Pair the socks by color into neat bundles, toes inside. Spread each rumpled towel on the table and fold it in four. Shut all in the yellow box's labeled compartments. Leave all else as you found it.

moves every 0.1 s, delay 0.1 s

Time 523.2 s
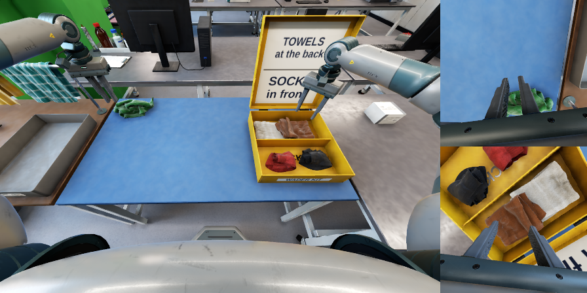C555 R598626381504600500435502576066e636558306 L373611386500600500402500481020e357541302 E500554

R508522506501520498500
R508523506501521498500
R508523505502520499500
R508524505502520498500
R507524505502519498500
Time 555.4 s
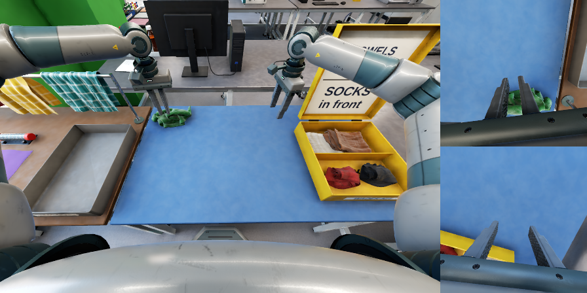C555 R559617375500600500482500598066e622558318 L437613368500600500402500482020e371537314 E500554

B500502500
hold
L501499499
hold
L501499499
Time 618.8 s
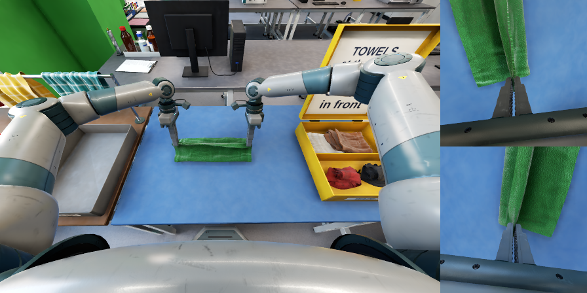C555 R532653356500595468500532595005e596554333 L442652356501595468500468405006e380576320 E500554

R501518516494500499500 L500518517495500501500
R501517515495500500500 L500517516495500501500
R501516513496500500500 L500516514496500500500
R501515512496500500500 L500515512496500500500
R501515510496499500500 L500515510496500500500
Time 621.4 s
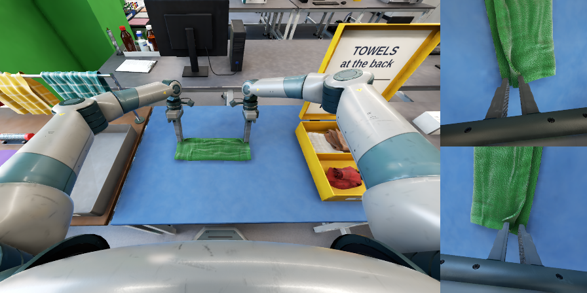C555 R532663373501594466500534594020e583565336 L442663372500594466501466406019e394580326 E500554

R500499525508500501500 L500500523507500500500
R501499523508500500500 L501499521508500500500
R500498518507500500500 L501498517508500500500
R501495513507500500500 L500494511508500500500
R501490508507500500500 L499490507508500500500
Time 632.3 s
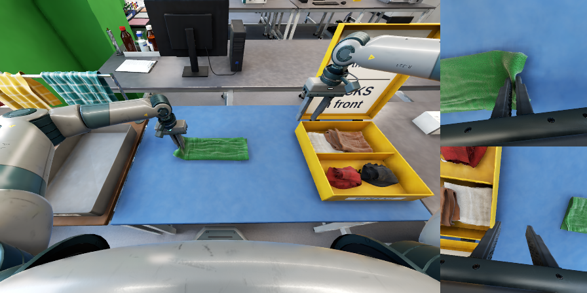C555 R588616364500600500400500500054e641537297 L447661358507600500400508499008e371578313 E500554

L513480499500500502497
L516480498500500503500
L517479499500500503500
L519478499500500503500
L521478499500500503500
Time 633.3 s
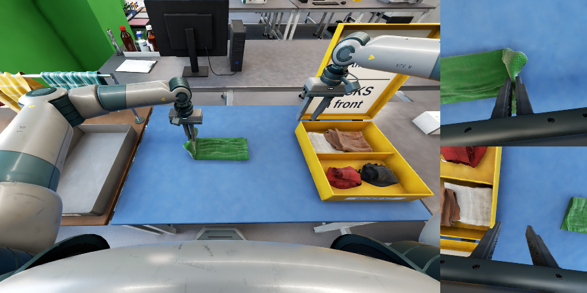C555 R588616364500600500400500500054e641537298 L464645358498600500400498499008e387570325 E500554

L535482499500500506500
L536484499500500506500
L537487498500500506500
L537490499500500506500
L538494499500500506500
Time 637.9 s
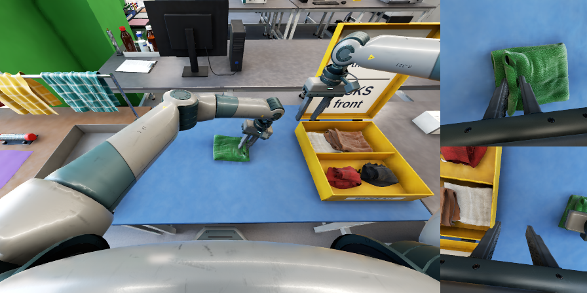C555 R587616364499600500400499500054e641537298 L525661357469595500405469500024e466578332 E500554

hold
hold
hold
L504498498500500497500
L509498498500500494500
L514498499500499491500
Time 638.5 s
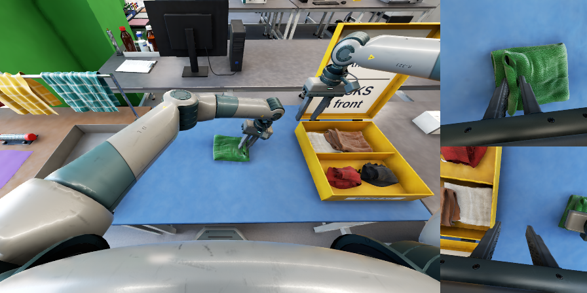C555 R587616364499600500400499500054e640537298 L526661356471596500404471500024e466578332 E500554

L517498499500499490500
L521498499500499489500
L525499499501500488500
L528499499501500488500
L528499499500500488500
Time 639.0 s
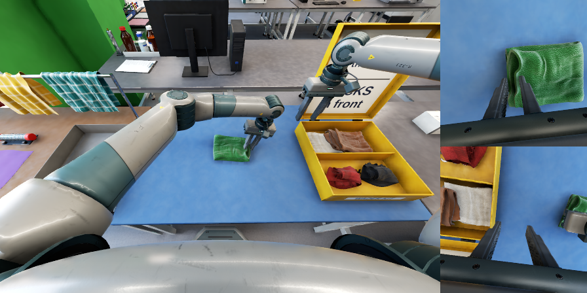C555 R587616364499600500400499500054e641537298 L535661357485599500401485499024e464579333 E500554

L522497499500500489500
L513495499500500492500
L504490499500500494500
L500484499
L498479500500500497500
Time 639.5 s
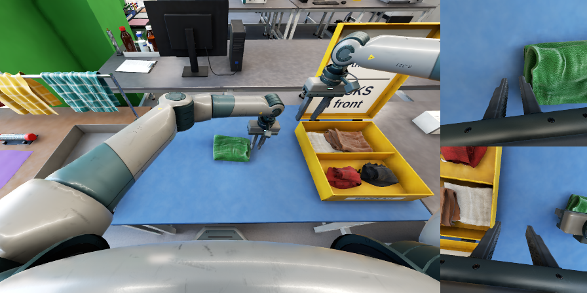C555 R587616364499600500400499500054e641537298 L542659357497600500400497499024e462579333 E500554

L497477500
L496477500
L496478500500500499500
L497485499
L498491499
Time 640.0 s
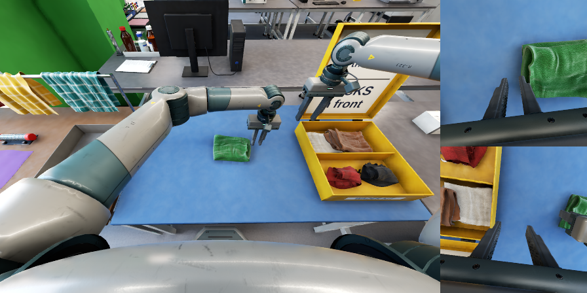C555 R587616364499600500400499500054e641537298 L541651357500600500400500499024e459575335 E500554

hold
hold
hold
R494499499 L490494499500499500500
R489500498500499499500 L482488498500498500500
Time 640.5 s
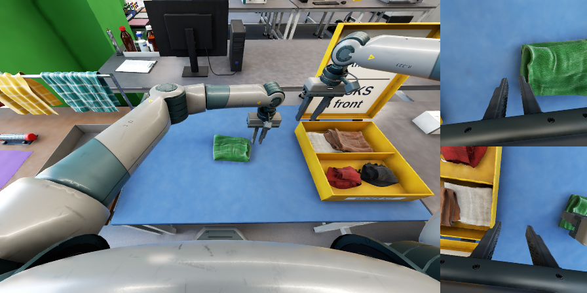C555 R587616364499600500400499500054e640537298 L540649357500600500400500499024e458574335 E500554

R483501498 L474482498500497500500
R481501498 L471481497500497500500
R480501498500500499500 L470480498500496500500
R480502498 L469480498500496500500
R478502498500500499500 L467479497500496500500
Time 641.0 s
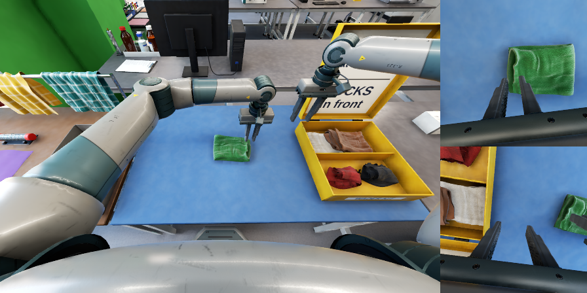C555 R580617363501600500400501499054e637537302 L529642356500600500400500494024e446570338 E500554

R476503498500500499500 L464479496500496500500
R474503497 L462479496500496500500
R472504497500500499500 L459478497500495500500
R470505497500500499500e481498519 L456478496499495500500
R467505498500500498500e478497521 L454478496499494500500
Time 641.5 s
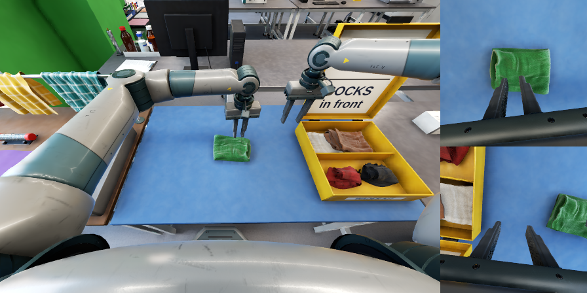C555 R570619363502600500400502499054e632537308 L514633355500600501401501488024e430566338 E500554

R464506498e476497522 L451479495499494500500
R461506498500500498500 L448480495500494501500
R459508497 L445481494500493501500
R456509497500500498500 L443483494500493501500
R454510496501500498500 L441484493499492500500
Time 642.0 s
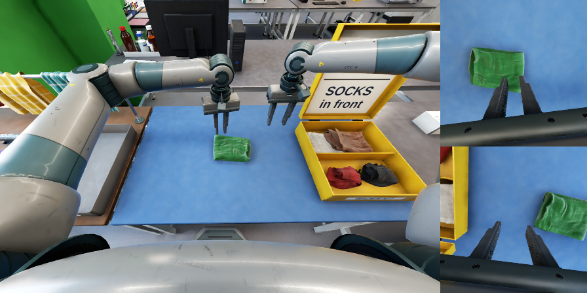C555 R554623362505600500400505499054e621536317 L492625353500600501402500478024e409561335 E500554

R451511497501500498500 L439484493499492500500
R449512496500500498500e456503528 L438485492499491500500
R448513497500500498500 L438485492500492500500
R448514496500500498500 L438487492500492500500
R448515497 L439488491500492501500
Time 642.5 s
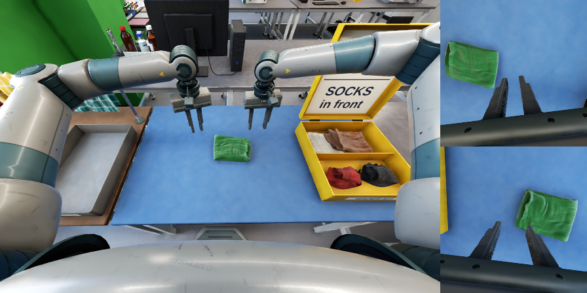C555 R534628361509600500400509499054e603537328 L467619350501600501406501467024e386558326 E500554

R450516497500500498500 L441488491499492501500
R452518497 L444488491499492501500
R454519497500500498500 L446488492499492500500
R453520497e451513515 L447489491500492500500
R453522496501500499500 L449489491500492500500
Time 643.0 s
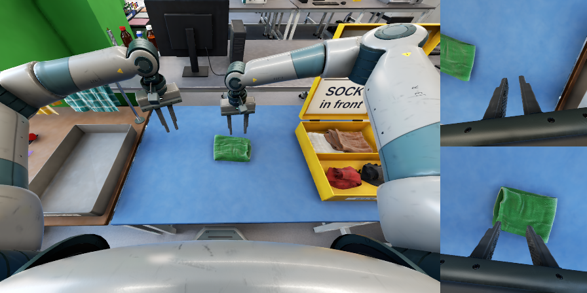C555 R513636360512599499401512499054e583542336 L443615347501600500410501456024e366556312 E500554

R453523497501500499500 L452490491500492501500
R457525497 L455491491500492501500
R462525497500499499500 L459492491500492501500
R471526498 L464492492500493501500
R479526498501500499500 L469493492500494500500
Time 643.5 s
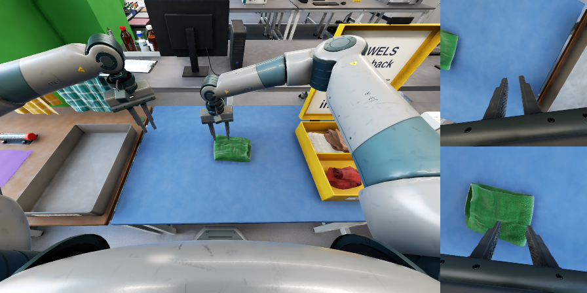C555 R496647359514599499401514499054e564550340 L425612344500600500416500446024e354555298 E500554

R489526498 L474493493500494500500
R495527498 L477494494500494500500
R499528499 L481494494500494501500
R501529499 L484495495500495501500
R501520499 L490496496
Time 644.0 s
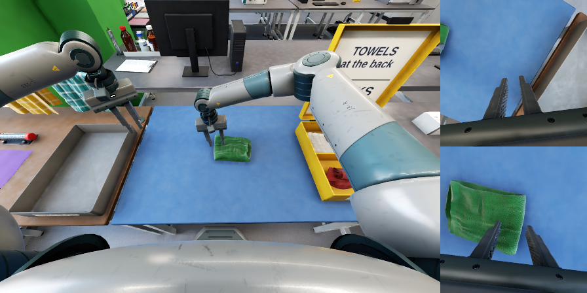C555 R493659359514599500401514499054e559558340 L415609342500600500421500439024e348554290 E500554

R501511499
hold
hold
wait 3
R502499499 L502499499
L503499499
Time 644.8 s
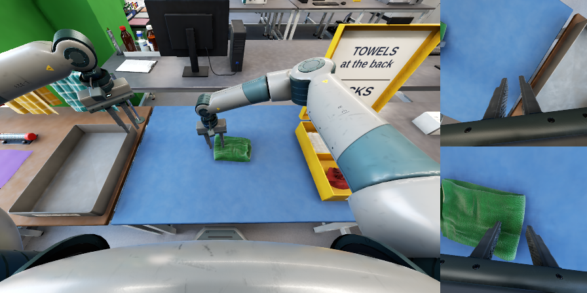C555 R493662359514599500401514499054e559560340 L413609341500600500421500438024e347554289 E500554

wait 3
R501499499
hold
hold
R502500499
R502502499
R502503499
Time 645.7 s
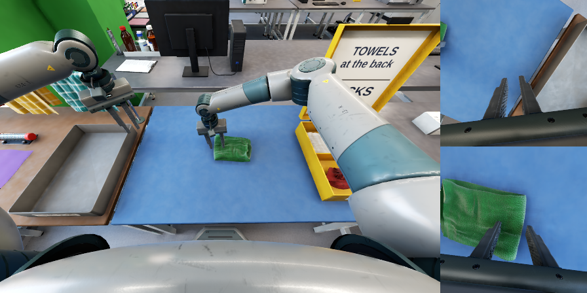C555 R493662359514599500401514499054e560560340 L414609341500600500421500438024e348554289 E500554

R501504499
R501503499
R501504499
R502503499
R502504499
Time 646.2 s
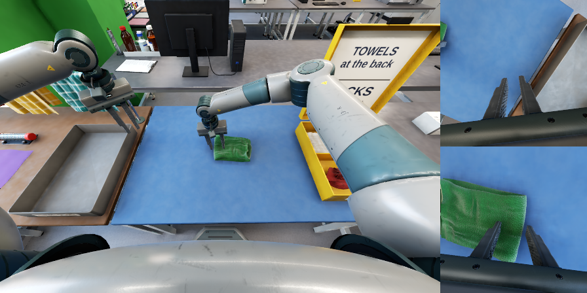C555 R494664359514599500401514499054e559561340 L414609341500600500421500438024e348554289 E500554

R502503499
R501504499
R501503499
R501503499
hold
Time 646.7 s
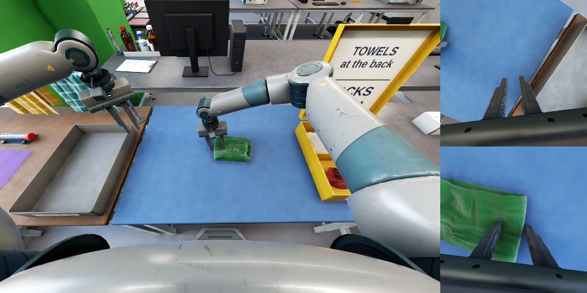C555 R494665359514599500401514499054e559562340 L414609341500600500421500438024e348554290 E500554

hold
hold
R501501499
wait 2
R501501499500500500492
hold
R501501499500500500492
R501501499500500501492
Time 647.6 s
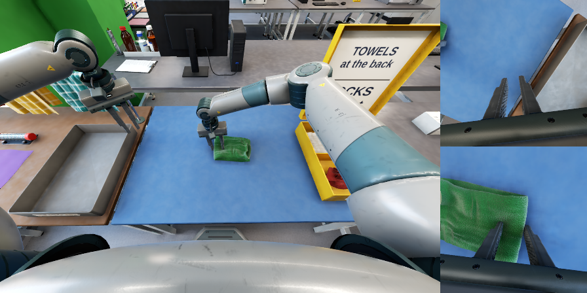C555 R494666359515599500401515499042e559563340 L414609341500600500421500438024e348554290 E500554

R501501499500500501492
hold
R500502499500500501492
hold
R500503499500500501492
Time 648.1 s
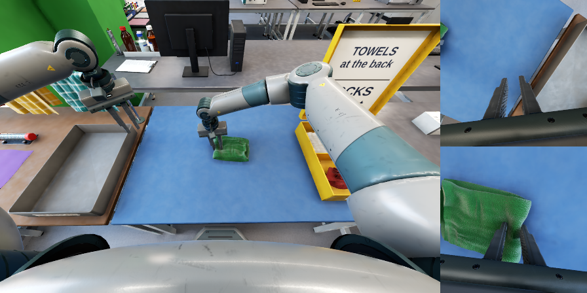C555 R494665359515599500401515499028e559563340 L414609341500600500421500438024e348554290 E500554

hold
R500502499500500501492
hold
R500503499500500501492
hold
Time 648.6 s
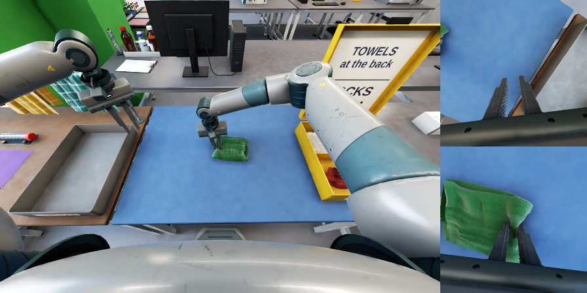C555 R494665359515599500401515499017e559562340 L414609341500600500421500438024e348554290 E500554

R500502499
hold
R500502499500500501493
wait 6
R500502499
hold
hold
R502492499
R503484499500500502500
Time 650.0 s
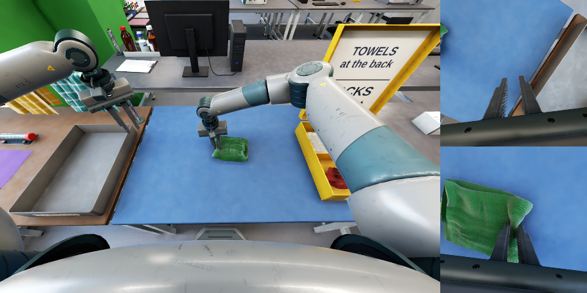C555 R494665359515599500401515499015e559562340 L414609341500600500421500438024e348554290 E500554

R504475498500500502492
R505471498499500503500
R507466498
R507463499499500503500
R508460499500499503500
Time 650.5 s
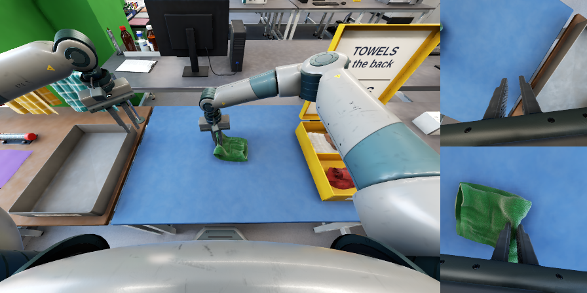C555 R496653359511599500401511499013e566555340 L414609341500600500421500438024e348554289 E500554

R509457500500500503500
R510454500500500503500
R512451501500500503500
R513449502500500503500
R515447502500500503500e521470493
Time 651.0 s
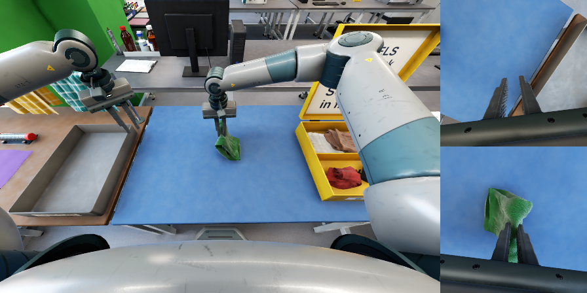C555 R500634359506600500400506499013e575543338 L414609341500600500421500438024e348554289 E500554

R516446503500500503500e523469491
R517446503499500504500e524471490
R519448504
R521450505499500503500
R521455506500500503500
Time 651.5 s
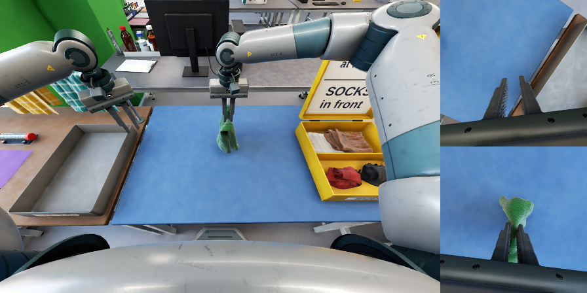C555 R507612361502600500400502499013e585531334 L414609341500600500421500438024e347554289 E500554

R522459506
R523464506
R524468507
R524473508
R524477508
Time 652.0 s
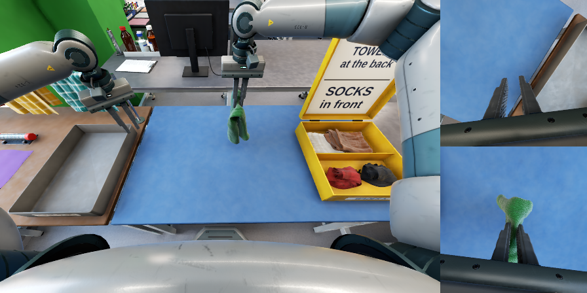C555 R516597365500600500400500499013e593525330 L413609341500600500421500438024e347554289 E500554

R523479508
R522482508e512493493
R515488505
R509493502
hold
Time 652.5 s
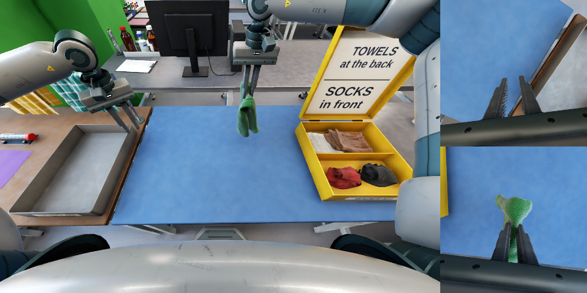C555 R523591368500600500400500499013e598522327 L413609341500600500421500438024e347554289 E500554

hold
R501499499500500501500
hold
hold
hold
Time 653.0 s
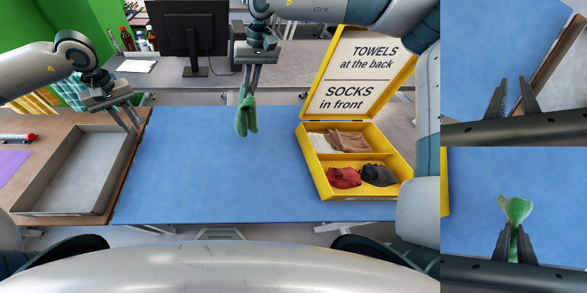C555 R523591368500600499400500499013e598522327 L413609341500600500421500438024e347554289 E500554

hold
hold
B498494500
B494483500
B490469501
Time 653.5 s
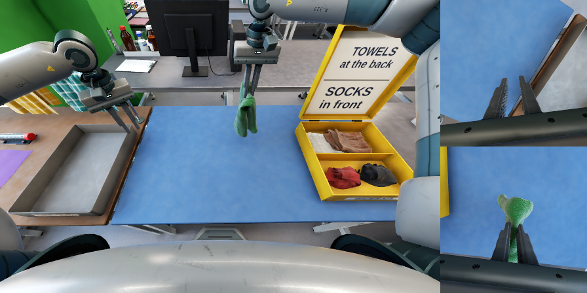C555 R524591368501600499400501499013e600522326 L414610341500600500421500438024e349554289 E500554

B487458501
B484448501
B481441501
B480437502
B480437502
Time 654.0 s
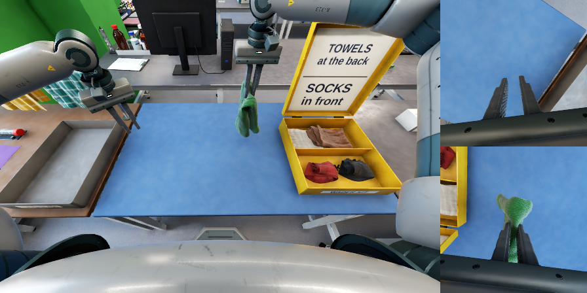C555 R524591368500600499400500499013e599522327 L414609341500600500421500438024e347554289 E500554

B481438501
B482442501
B484449501
B486459501
B490470500
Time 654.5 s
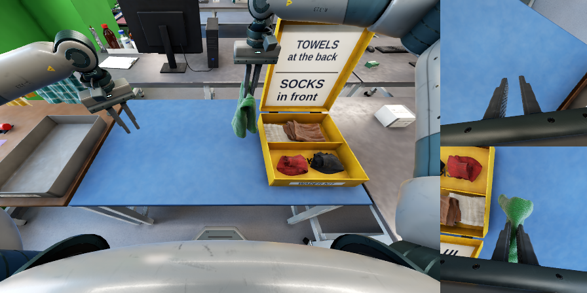C555 R523591368499600500400499499013e595522328 L413609341499600500421500438024e344554290 E500554

B494482500
hold
hold
hold
hold
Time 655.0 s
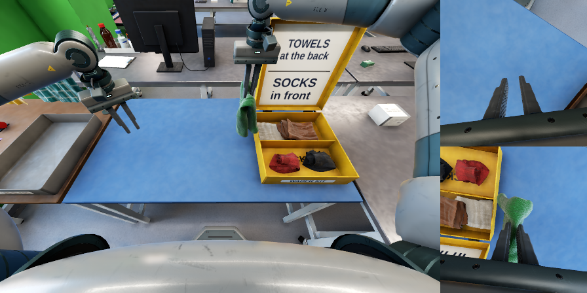C555 R523591368500600499400500499013e599522327 L414610341500600500421500438024e348554289 E500554

hold
hold
hold
hold
hold
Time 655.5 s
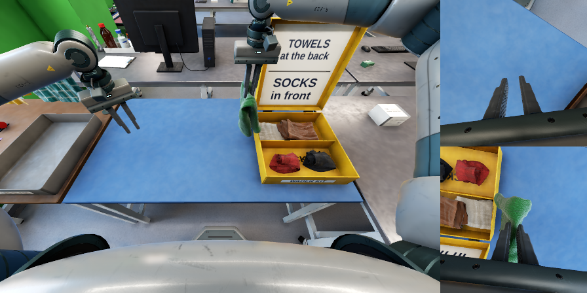C555 R523591368500600500400500499013e598522327 L413609341500600500421500438024e347554289 E500554

hold
hold
hold
hold
hold
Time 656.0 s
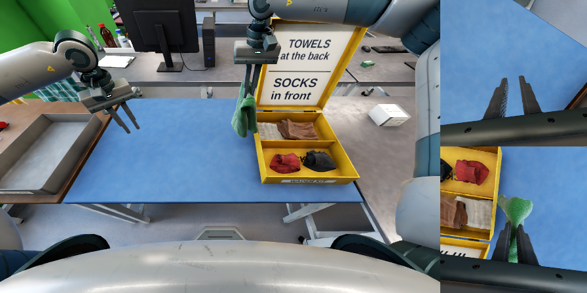C555 R523591368500600499400500499013e598522327 L413609341500600500421500438024e347554289 E500554

hold
hold
R510498501
R519497503
R527496505
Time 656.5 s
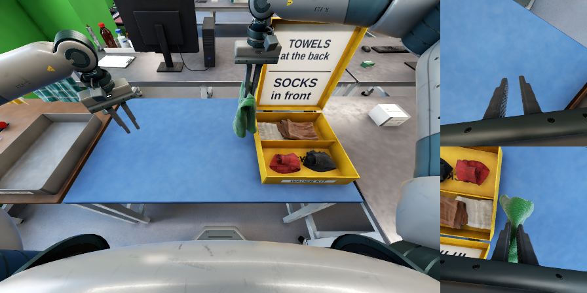C555 R526591369500600500400500499013e600522327 L414609341500600500421500438024e347554289 E500554

R531496505
R533497506
R535497506
R537497507
R540497507e521502488
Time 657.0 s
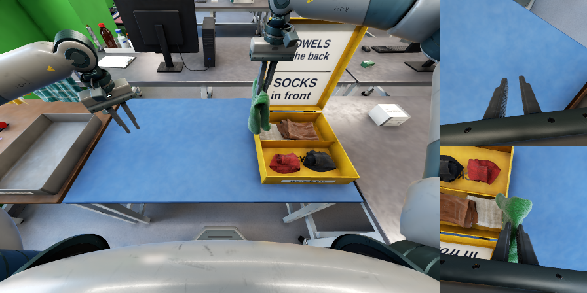C555 R539590372500600500400500499013e609524323 L413609341500600500421500438024e347554289 E500554

R544497508500501500500
R547498508
R550498509
R552499509501500500500
R553500509
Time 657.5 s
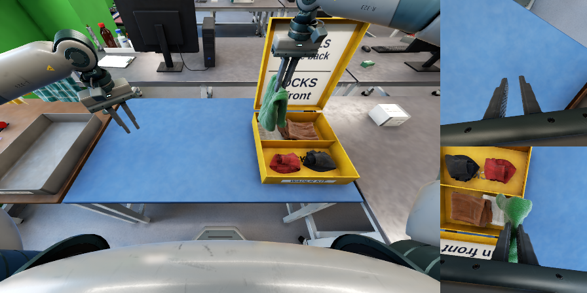C555 R558589376500600499400500500013e619526316 L413609341500600500421500438024e347554289 E500554

R554500509
R554501508e520507486
R553502508e517504487
R552503508
R550504507
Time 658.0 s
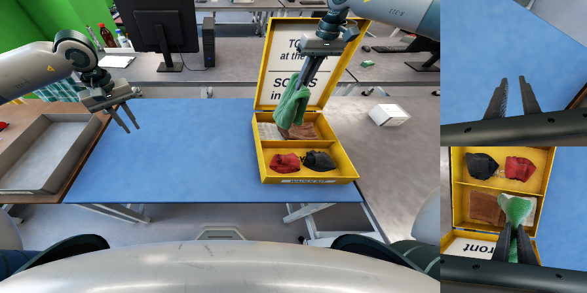C555 R580590380500600500400500500013e628529310 L413609341500600500421500438024e347554289 E500554

R547505507
R544506506
R540506505
R537505504
R534505504
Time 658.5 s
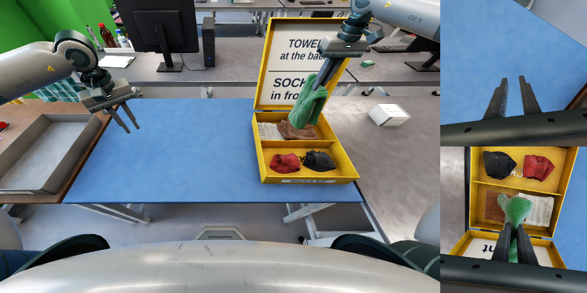C555 R598593383500600500400500500013e633532305 L413609341500600500421500438024e347554289 E500554

R531505504
R529505503
R526505503
R518503501
R509501500
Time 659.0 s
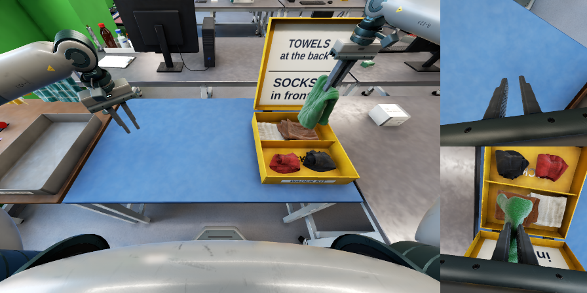C555 R610595385500600500400500500013e636535304 L413609341500600500421500438024e347554289 E500554

hold
hold
hold
hold
hold
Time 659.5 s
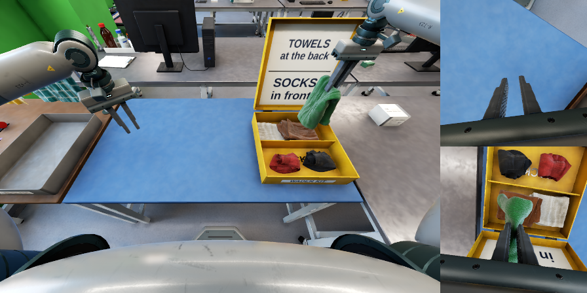C555 R611596385500600500400500500013e636535304 L413609341500600500421500438024e347554289 E500554

R499498499
hold
hold
R499499498
R499499498
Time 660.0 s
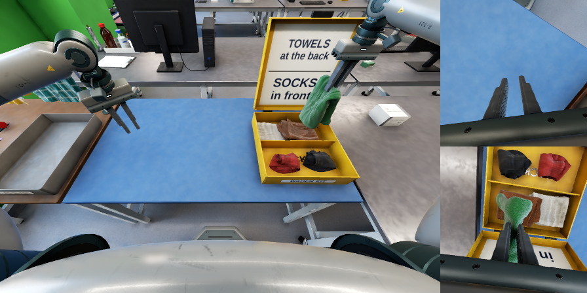C555 R611595385500600500400500500013e636535304 L413609341500600500421500438024e347554289 E500554

hold
hold
hold
hold
hold
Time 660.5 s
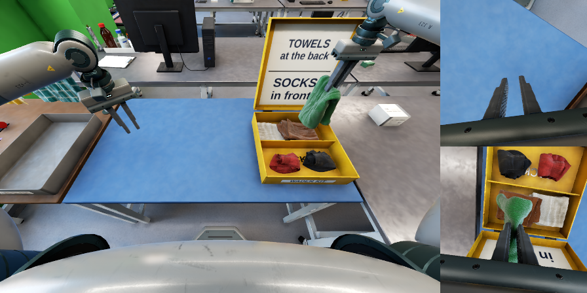C555 R611595385500600500400500500013e636535304 L413609341500600500421500438024e347554289 E500554

hold
hold
hold
hold
hold
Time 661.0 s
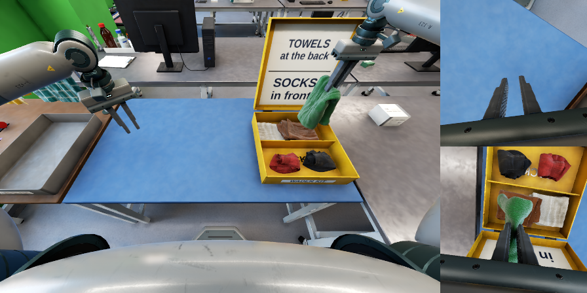C555 R611595385500600500400500500013e636535304 L413609341500600500421500438024e347554289 E500554

hold
hold
hold
hold
hold
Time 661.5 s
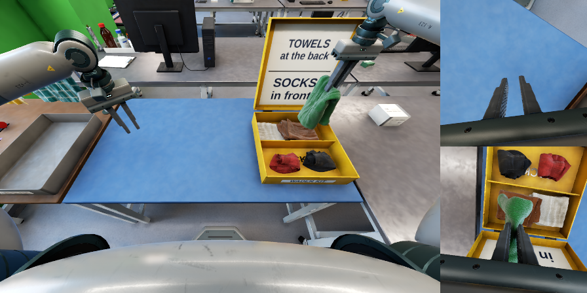C555 R611595385500600500400500500013e636535304 L413609341500600500421500438024e347554289 E500554

hold
hold
hold
hold
hold
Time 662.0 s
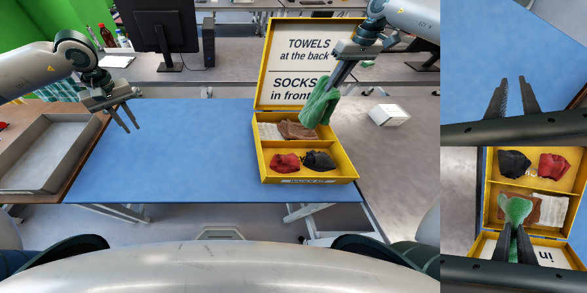C555 R611595385500600500400500500013e636535304 L413609341500600500421500438024e347554289 E500554

hold
hold
hold
hold
hold
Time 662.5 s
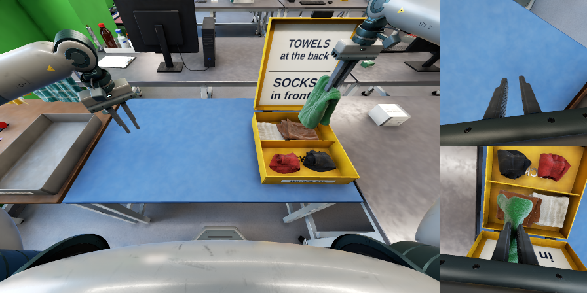C555 R611595385500600500400500500013e636535304 L413609341500600500421500438024e347554289 E500554

hold
hold
hold
hold
hold
R504504499
